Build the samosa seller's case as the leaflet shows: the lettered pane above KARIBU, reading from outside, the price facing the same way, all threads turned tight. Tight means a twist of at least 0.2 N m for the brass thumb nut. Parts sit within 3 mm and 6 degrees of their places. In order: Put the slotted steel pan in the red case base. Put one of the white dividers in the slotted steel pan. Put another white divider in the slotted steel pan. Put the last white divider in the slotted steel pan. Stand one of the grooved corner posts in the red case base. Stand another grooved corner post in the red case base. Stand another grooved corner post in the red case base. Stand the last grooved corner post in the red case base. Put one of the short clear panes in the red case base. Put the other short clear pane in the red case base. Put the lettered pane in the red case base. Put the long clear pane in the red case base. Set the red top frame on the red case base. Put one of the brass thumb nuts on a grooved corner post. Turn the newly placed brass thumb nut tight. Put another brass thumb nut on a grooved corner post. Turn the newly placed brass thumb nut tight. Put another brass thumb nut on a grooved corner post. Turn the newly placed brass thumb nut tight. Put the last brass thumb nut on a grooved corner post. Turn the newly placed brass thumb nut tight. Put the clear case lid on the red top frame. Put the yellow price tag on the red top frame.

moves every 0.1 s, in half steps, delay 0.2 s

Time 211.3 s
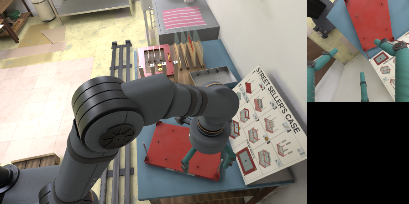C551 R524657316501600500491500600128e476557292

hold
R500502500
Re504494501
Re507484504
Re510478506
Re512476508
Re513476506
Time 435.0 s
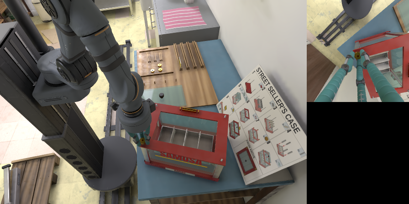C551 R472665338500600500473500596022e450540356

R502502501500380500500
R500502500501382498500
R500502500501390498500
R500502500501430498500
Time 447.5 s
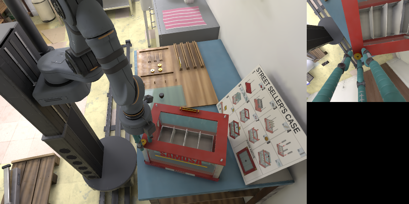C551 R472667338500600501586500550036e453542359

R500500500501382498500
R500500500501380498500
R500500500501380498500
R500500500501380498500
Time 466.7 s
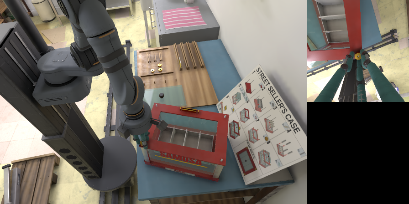C551 R472668338500600500539500408024e454544363

R502500501500510500500
R502500501500550500500
R502500501500594500500
R500500503500618500500
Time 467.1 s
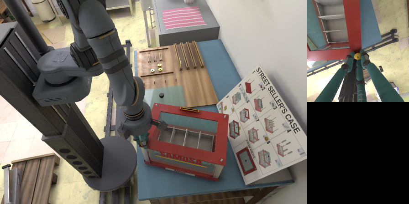C551 R472668338499600500534500406023e454544363

R502500504499624502500
R503500503499626502500
R503500500502620501500
R500500503503578500500
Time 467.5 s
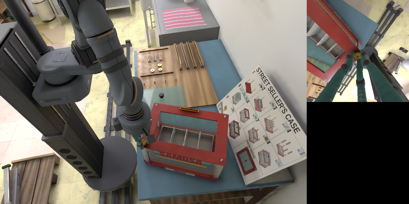C551 R472668338500600500466500406023e454545365

hold
R503500503500510500500
hold
R503500503500504500514
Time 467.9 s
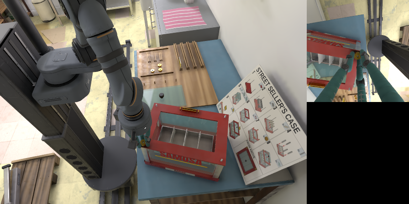C551 R472668338500600501422500437022e454546366

hold
hold
hold
R500494497
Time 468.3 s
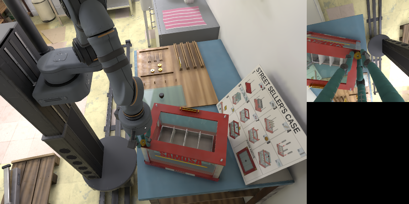C551 R472668338500600500421500439030e454546366

R498470499
R500444500
R500422506500498500500
R505412515500494500500
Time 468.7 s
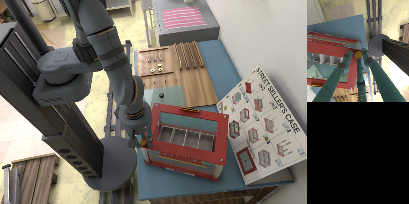C551 R473664338500600500421500439036e452543369

R516430540500484500500
R525458566502476501500
R534492587502470501500
R537516595500468500500
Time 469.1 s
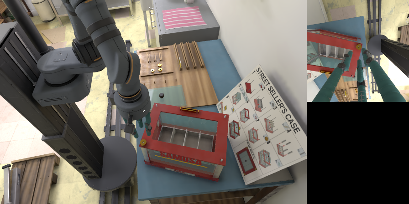C551 R474649342501600500424500435036e447537379

R537528601500466500500
R538530603502464501500
R539530605502462501500
R536528605501462498500
